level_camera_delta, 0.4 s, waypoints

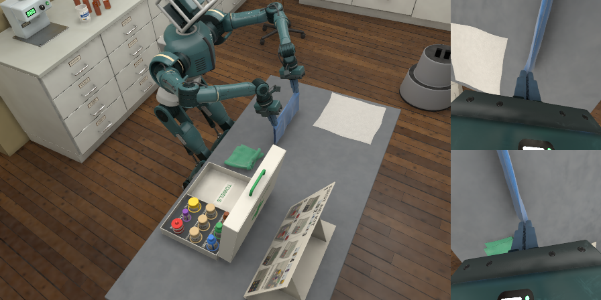R 130 1202 1239, 30 95 -6, 82 -29 -49, 2. L 253 1201 1459, 21 95 -22, -83 30 47, 2. Base. Camera 1343, -6 74 67, 100 8 0

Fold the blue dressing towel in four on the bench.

R472537515490501484501 L472537515491500484499 B500500500
